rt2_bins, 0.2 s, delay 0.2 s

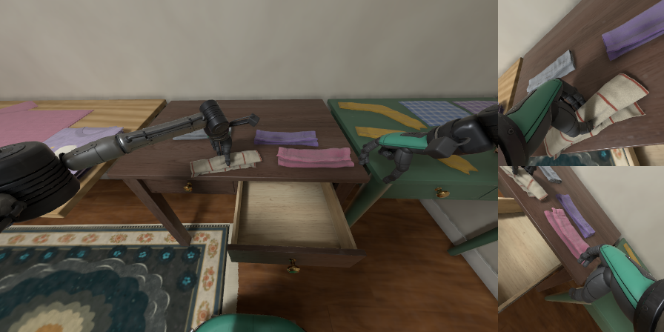R 506 -334 866, 2 1 -100, 91 40 2, 56, tips 15 11 124, 24 82 125, 6 82 125, -10 40 66, -21 39 59. L 631 96 794, -10 -1 -100, -97 -21 10, 32, tips 16 -11 125, 21 -60 125, 3 -57 126, -13 -53 123, -28 -90 109. Base. Head 3 32. Camera 180 -19 1200, 70 6 -71, 5 -100 -3

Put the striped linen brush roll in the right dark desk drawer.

0 128 128 128 128 128 128 105 128 128 128 128 128 128 128 128 128 128 128 128 128 128 128 128 128 128 128 128 128 250 128 126 128 128 129 128 128 129 128 128 129 128 128 128 128 128 128 128 128 128
